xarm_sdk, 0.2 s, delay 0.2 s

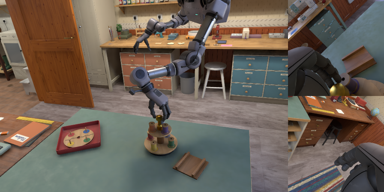R 350 -360 276, 0 0 -100, 100 0 0, 96, tips 15 -12 123, 26 105 124, 5 106 125, -16 106 122, -40 102 103. L 467 488 182, 0 0 -100, 71 -71 0, 36, tips 15 -22 125, 23 -73 125, 5 -72 125, -11 -40 66, -27 -38 60. Base. Camera 692 1377 763, -16 -88 -45, -97 22 -9
right.set_servo_cartesian([349.9, -360.1, 275.8, 180.0, 0.0, 90.0])
right.set_gripper_position(850)
right.move_thumb(15.0, -12.1, 123.1)
right.move_index(25.9, 105.4, 124.4)
right.move_middle(5.0, 106.3, 125.3)
right.move_ring(-16.1, 106.2, 121.7)
right.move_little(-39.7, 102.0, 103.2)
left.set_servo_cartesian([466.9, 488.1, 182.4, -179.9, 0.1, 44.9])
left.set_gripper_position(316)
left.move_thumb(15.3, -21.6, 124.6)
left.move_index(22.8, -72.8, 125.3)
left.move_middle(5.0, -71.9, 125.4)
left.move_ring(-11.3, -40.0, 66.0)
left.move_little(-27.0, -37.6, 59.6)
base.move(0.0, 0.0, 0.0)

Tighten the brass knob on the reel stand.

right.set_servo_cartesian([350.1, -360.2, 275.6, 180.0, 0.0, 90.0])
left.set_servo_cartesian([466.9, 488.1, 181.5, -179.9, 0.2, 44.8])
left.set_gripper_position(235)
left.move_thumb(15.2, -23.4, 124.8)
left.move_index(22.5, -64.1, 125.3)
left.move_middle(5.0, -64.9, 125.4)
left.move_ring(-11.5, -40.0, 66.1)
left.move_little(-27.2, -38.0, 59.3)
